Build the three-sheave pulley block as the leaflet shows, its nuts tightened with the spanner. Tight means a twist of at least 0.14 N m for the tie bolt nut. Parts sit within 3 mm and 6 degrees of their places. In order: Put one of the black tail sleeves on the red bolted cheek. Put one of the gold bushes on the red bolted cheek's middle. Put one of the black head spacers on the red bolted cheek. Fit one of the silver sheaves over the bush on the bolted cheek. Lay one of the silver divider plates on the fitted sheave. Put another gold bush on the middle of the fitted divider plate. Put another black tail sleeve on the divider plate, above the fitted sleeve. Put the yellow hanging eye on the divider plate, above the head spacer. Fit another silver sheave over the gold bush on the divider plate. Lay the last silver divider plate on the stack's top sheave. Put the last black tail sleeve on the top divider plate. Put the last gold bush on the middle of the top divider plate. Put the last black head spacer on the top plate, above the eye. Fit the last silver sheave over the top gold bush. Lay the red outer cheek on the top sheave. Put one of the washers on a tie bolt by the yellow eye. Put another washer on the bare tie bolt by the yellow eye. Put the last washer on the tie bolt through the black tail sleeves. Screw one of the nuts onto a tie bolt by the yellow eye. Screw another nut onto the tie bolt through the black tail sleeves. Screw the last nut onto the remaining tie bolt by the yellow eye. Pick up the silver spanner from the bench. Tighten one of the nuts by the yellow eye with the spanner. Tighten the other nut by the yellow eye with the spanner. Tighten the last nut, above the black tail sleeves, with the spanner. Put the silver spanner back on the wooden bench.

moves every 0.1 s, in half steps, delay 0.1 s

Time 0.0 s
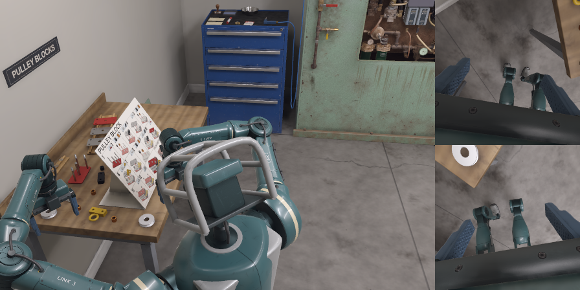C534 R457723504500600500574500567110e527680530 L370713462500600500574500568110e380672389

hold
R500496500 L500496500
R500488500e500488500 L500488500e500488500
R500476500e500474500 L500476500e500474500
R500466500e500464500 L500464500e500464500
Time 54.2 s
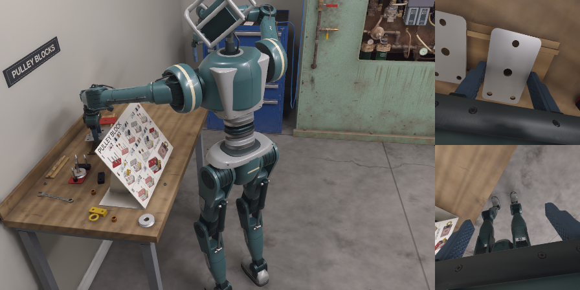C534 R480679700500600500582500557110e553636716 L346749643499600500507500400064e380669581

L482420441500550500500
L478444427499560498500
L477462423499564498500
L477478423500564500500
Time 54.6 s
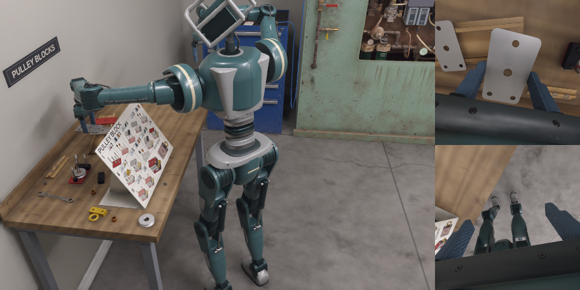C534 R481679700500600500582500557110e553636716 L343732631499600500473500404064e380662568

L477488423500564500500
L477496423498566501500
L477498423498566501500
L477500423500564500500
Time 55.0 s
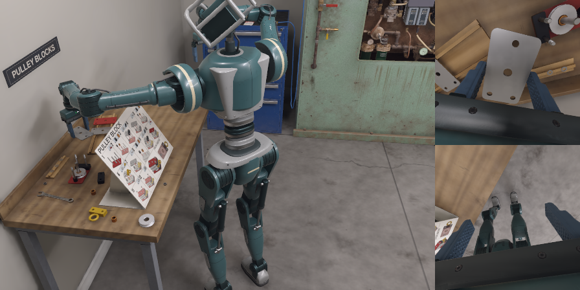C534 R481679700500600500582500557110e553636716 L338730615500600500432500427064e382662556

L476500422500564500500
L477500423500566500500
L477502423500566500500
L478518427500562500500
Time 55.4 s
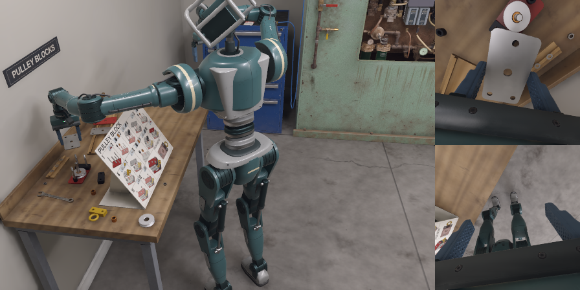C534 R480679700500600500582500557110e553636716 L334730600500600500408500461064e386662547

L478536436498556501500
L487546456498538501500
L494544481500518500500
L498526494
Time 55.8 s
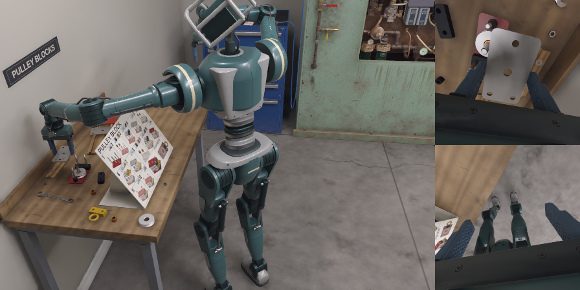C534 R480679699500600500582500557110e553636716 L329736585500600500400500505064e388663543

hold
hold
L515498500
L529498498
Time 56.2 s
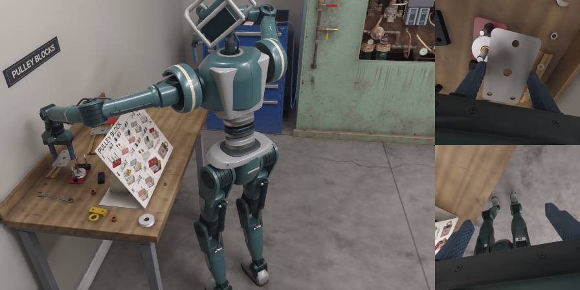C534 R481679700500600500582500557110e553636716 L329740584500600500400500507064e387664543

L539498497
L543498495
L539500497
L529500498
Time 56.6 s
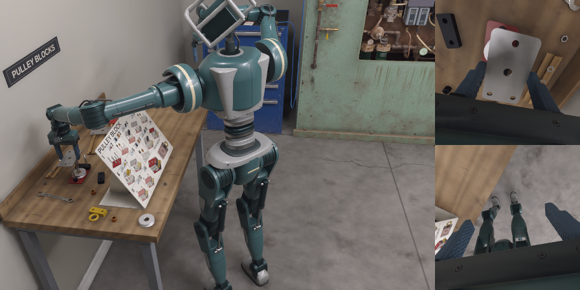C534 R481679700500600500582500557110e553636716 L336740583500600500400500507064e390663537

L516504499500502500500
L506508500
L502510499
L500510500
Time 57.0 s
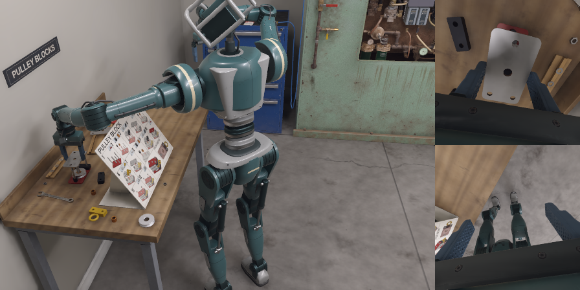C534 R481679700500600500582500557110e553636716 L340741583499600500400499508064e392663535

L500510500
L500508500
L500504500
hold
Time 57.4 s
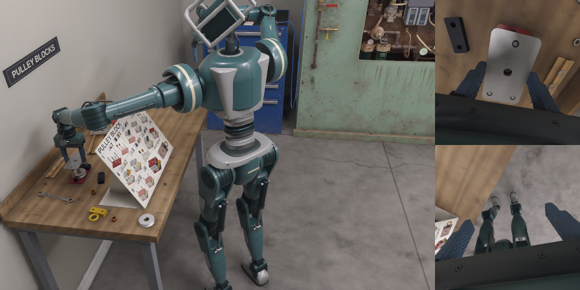C534 R480679700500600500582500557110e553636716 L340743583500600500400500508064e392663536

hold
L500516500
L500534500
L500548500
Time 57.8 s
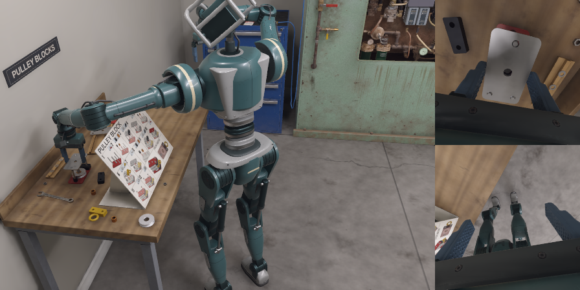C534 R481679700500600500582500557110e553635716 L340745583500600500400500508064e391663536

L500550500
L500540500
L500528500
L500514500
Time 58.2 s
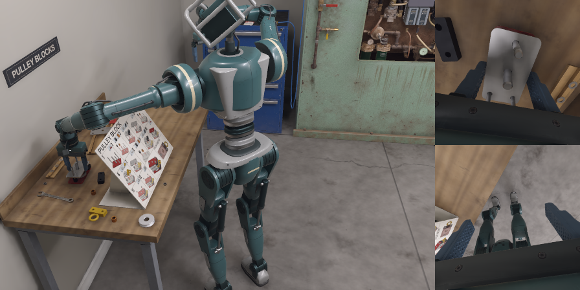C534 R480679700500600500582500557110e553636716 L340754583500600500400500508064e389665540

hold
hold
L500500500500500500510
L500500500500500500509
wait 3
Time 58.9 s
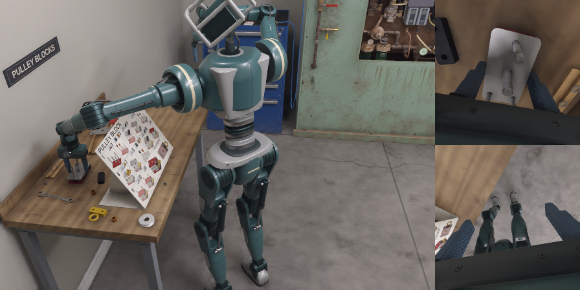C534 R481679700500600500582500557110e553636716 L340757583500600500400500508064e389665540

hold
L500496500
L500476500
L500452500
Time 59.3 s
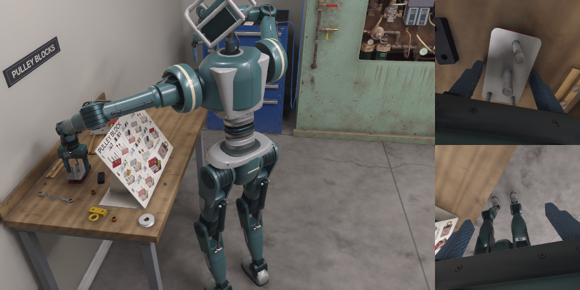C534 R481679700500600500582500557110e553636716 L340757583500600500400500508073e389665540

L500426500
L504412493500498500460
L517432461500492500500
L535464429500486500500
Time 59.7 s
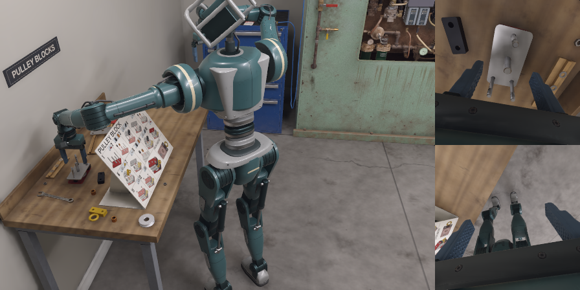C534 R481679700500600500582500557110e553636716 L340742583499600500400499507068e392663535

L543488409500484500500e558490428
L546498404499484498500e565490432
L546500402499482498500e567494438
L546500402499482498500
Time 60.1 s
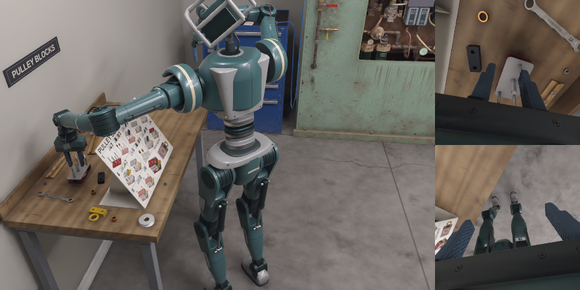C534 R481679699500600500582500557110e553636716 L347738568499600500400499498037e404660520

L546502404500482500500
L548502404500484500500
L547500402500484500500e572490461
L546500402500482500500e575494465
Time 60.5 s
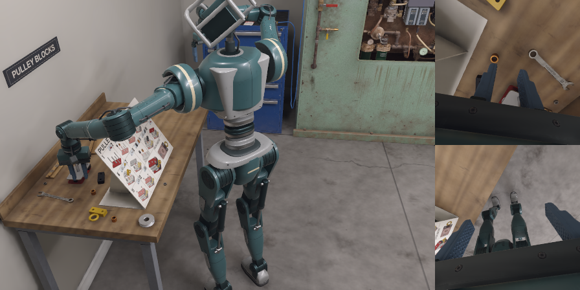C534 R481679700500600500582500557110e553636716 L359738545499600500401499483033e419657509

L546500404500482500500e571492472
L546500404500482500500e568492477
L546500402499482498500e568492481
L547500406499482498500e560494486
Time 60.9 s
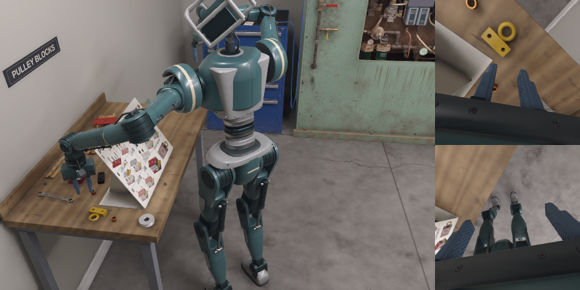C534 R481679700500600500582500557110e553635716 L369738524499600500404499471033e436656503

L557502414500480500500e564490489
L567502431500478500500e561460496
L574508482500478500500e535434506
L571518533498480501500e511416515
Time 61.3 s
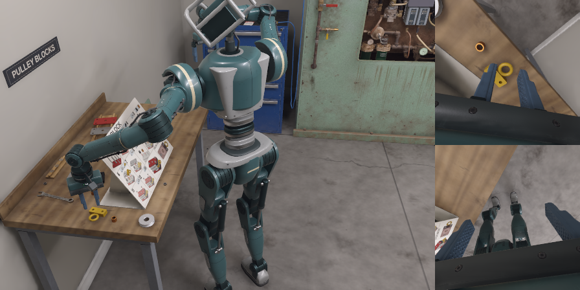C534 R481679699500600500582500557110e553635716 L381738506500600500410500457033e449652500

L554548548499484498500e468432520
L534574538501490498500e433464520
L516574518e427490516
L506554506e443500513
